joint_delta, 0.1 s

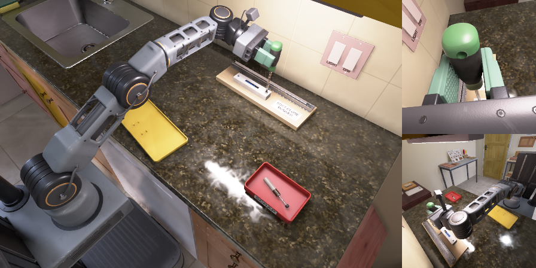R joints 4 56 36 103 -80 91, 691 -230 183, 9 -97 -23, -100 -9 -3, 29. Torso joints 404. Base. Camera 91 -520 686, 42 42 -80, 67 -74 -3

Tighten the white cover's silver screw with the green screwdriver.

R501521467503483490471 B500500500
